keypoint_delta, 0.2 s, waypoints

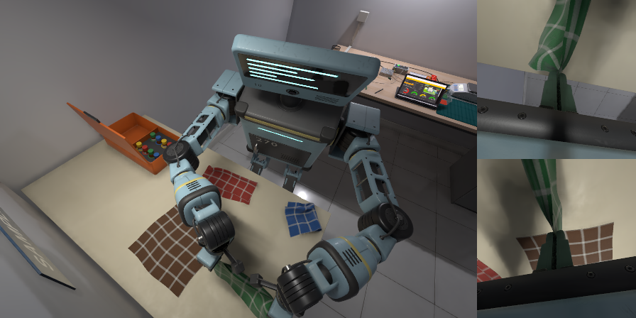R -28 708 222, -1 100 0, -55 0 -83, 3. L 151 709 103, -1 100 1, 55 0 83, 2. Base. Camera 831, 4 74 67, 100 -6 0

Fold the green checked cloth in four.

R497482495497500497502500504 L497482496499499497504499505
